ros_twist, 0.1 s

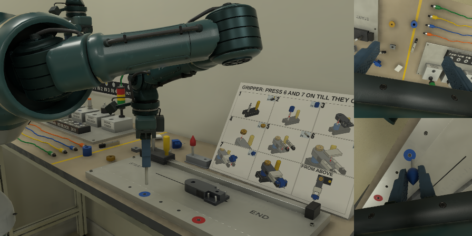R 312 -165 89, -1 0 -100, 64 77 0, 19. L 373 239 332, 0 0 -100, 0 100 0, 110. Base. Camera -199 -776 388, 69 68 -23, 70 -71 0

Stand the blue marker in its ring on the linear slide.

right_twist: {linear: {x: -0.012, y: -0.002, z: -0.013}, angular: {x: 0.00, y: 0.00, z: 0.00}}
right_gripper: {position: 0.000}
left_twist: {linear: {x: 0.000, y: 0.000, z: 0.000}, angular: {x: 0.00, y: 0.00, z: 0.00}}
left_gripper: {position: 0.110}
cmd_vel: {linear: {x: 0.000, y: 0.000}, angular: {z: 0.00}}
